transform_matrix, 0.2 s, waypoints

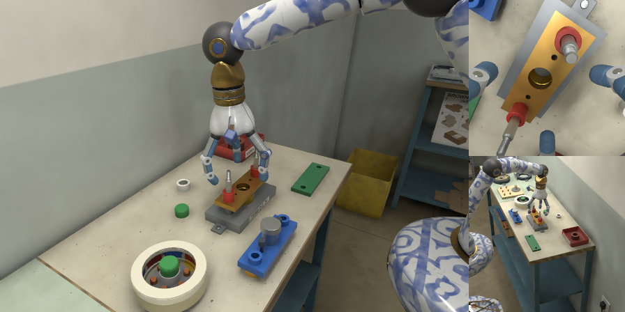R 544 112 89, -9 -4 -99, 100 1 -9, 95, tips 0 -60 147, 46 27 147, -46 27 146. Base. Camera 252 610 431, 46 -75 -47, -86 -52 0
matrix: -0.011 0.995 -0.095 0.544 0.999 0.006 -0.045 0.112 -0.044 -0.095 -0.995 0.089; gripper: 0.095; thumb: 0.000 -0.060 0.147; index: 0.046 0.027 0.147; middle: -0.046 0.027 0.146
base: 0.000 0.000 0.000

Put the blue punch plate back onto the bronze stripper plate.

matrix: -0.012 0.995 -0.099 0.542 0.999 0.007 -0.047 0.114 -0.046 -0.100 -0.994 0.130; gripper: 0.092; thumb: 0.000 -0.055 0.147; index: 0.046 0.027 0.146; middle: -0.046 0.028 0.146
